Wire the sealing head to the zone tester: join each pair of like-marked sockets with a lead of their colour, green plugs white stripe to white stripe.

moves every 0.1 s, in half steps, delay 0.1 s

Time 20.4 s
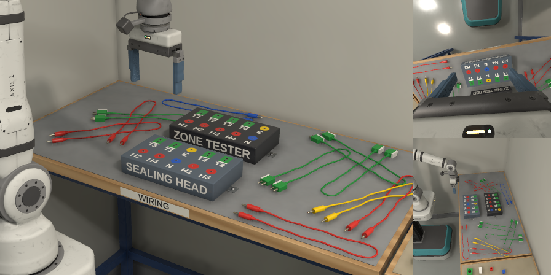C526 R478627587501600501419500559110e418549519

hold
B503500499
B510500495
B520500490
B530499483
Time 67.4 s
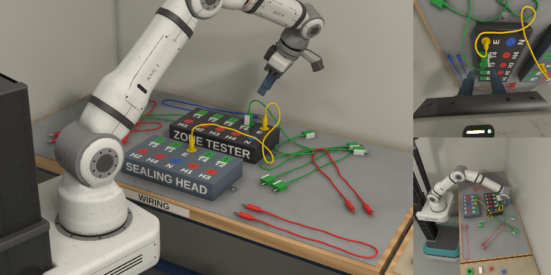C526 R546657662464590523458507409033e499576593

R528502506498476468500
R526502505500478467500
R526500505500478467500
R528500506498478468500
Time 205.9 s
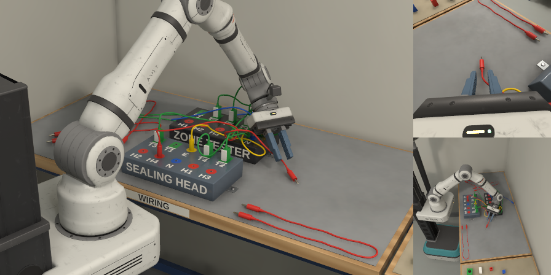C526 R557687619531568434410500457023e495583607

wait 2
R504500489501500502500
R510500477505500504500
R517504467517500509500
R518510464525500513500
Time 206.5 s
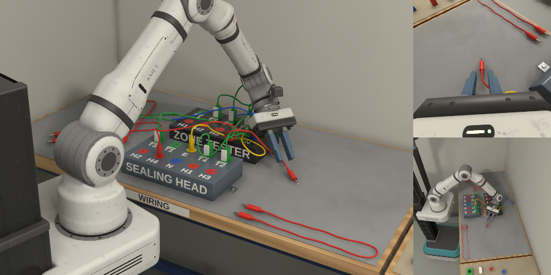C526 R558687617531570435410500457023e495582605

R514518469520500510500
R509524478
R505522491
R502516496
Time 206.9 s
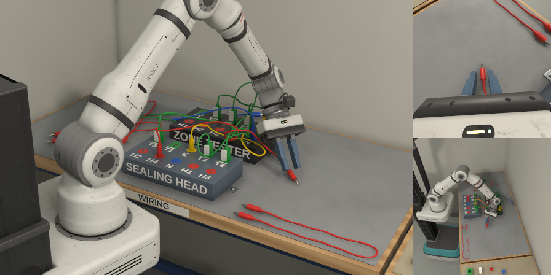C526 R561690610526579445410500457023e498579598

R500508497
hold
R500500500
hold
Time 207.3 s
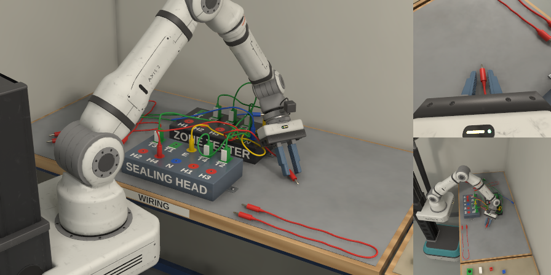C526 R561693610526579445410500457023e499580599

hold
R499504498500498500500
R499508496499494498500
R501510494497492500500
R500508497497492500500
R500506497
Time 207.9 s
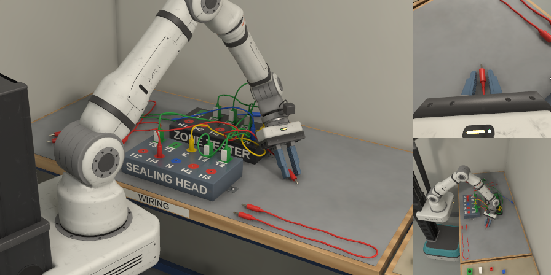C526 R561694609528578445411500454023e499580599

R499502498
hold
R500500500500500500477
hold
hold
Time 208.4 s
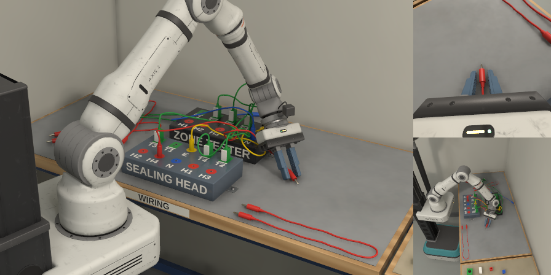C526 R561695609529578445412500453023e499580599

hold
R499500498
hold
hold
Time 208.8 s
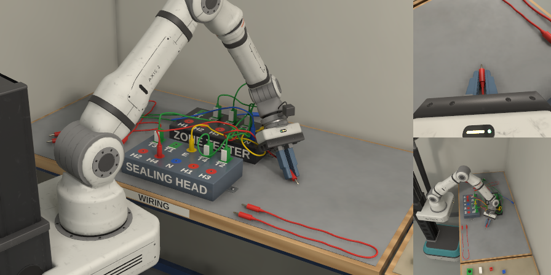C526 R561695609530578445412500452011e499580599

hold
R500484500
R500466500
R500436500
R500414500
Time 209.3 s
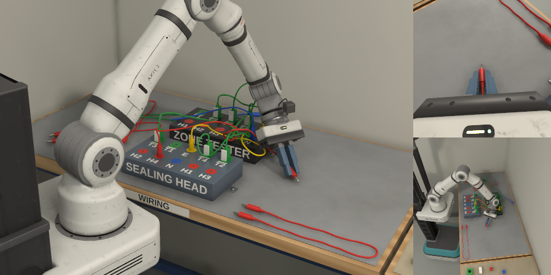C526 R561691609529578445412500452011e497578598

R495404506503502498500
R487408515507502492500
R473422531513504487500
R463436544519508483500
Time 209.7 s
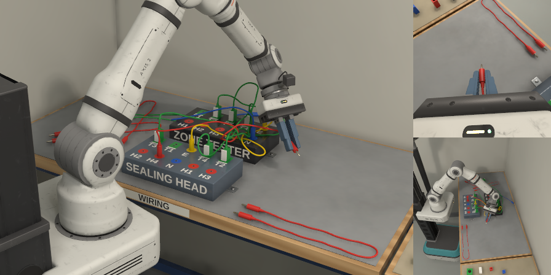C526 R560673610531579447412503453011e489569592

R456446554527510479500
R453450557529512478500
R452452555528512481500
R456456554528510484500
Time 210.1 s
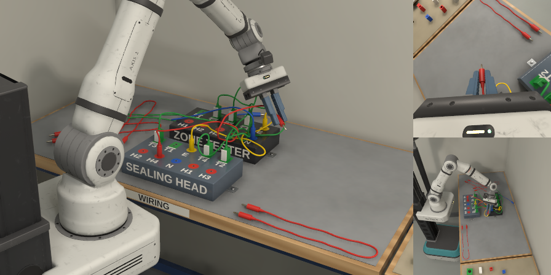C526 R551661621540582458411523461011e478562587

R466466541521506489500
R477478526518510491500
R491490512526538485500
R498498504539570475500
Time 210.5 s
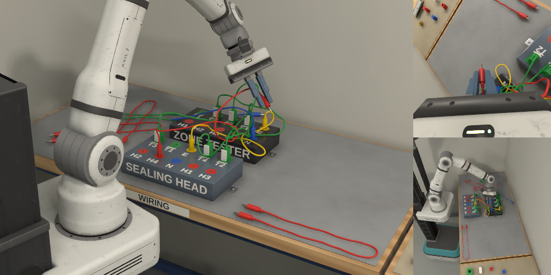C526 R544653630545584469412538473011e470558583

R500500500545586470500
R500500500547588469500
R500498500548588468500
R500500500547588466500
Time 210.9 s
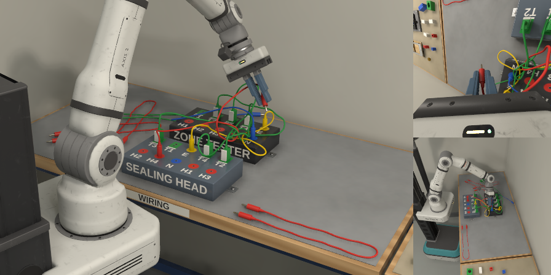C526 R543653630545584470423554535011e470558583

R500500500546588467500
R498500501545582470500
R493500508534554479500
R485498517521524489500
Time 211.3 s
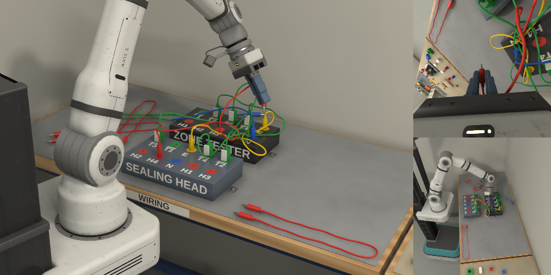C526 R543653630545584470475545586011e470558583

R473496531520510493500
R460496543525508493500
R452498552531510491500
R450498556534512492500
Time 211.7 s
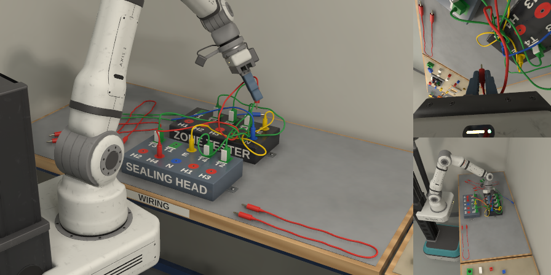C526 R538653636548585478490530595011e466557582

R451502558534512494500
R455510553530510497500
R465534540524508499500
R475558527517506499500
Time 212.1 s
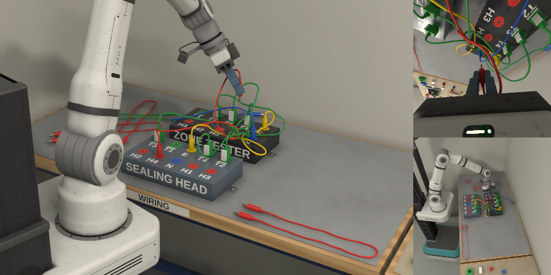C526 R528653648551586494499508600011e462555581

R488576514
R495582504
R499568498
R499546498
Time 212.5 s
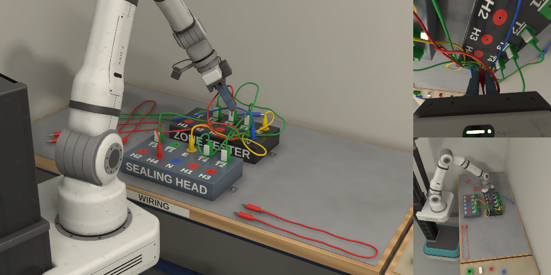C526 R525668652551586499502500600011e464558588

R499520498
hold
hold
hold
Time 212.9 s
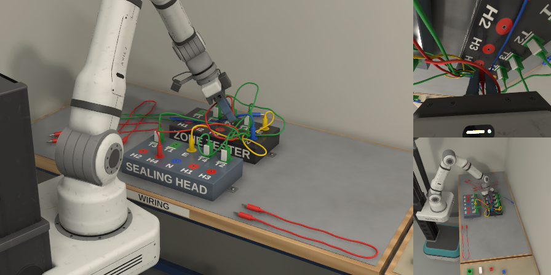C526 R525674652551586499502500600011e465560592

R500508500
R501516502
R501516502
R500512500
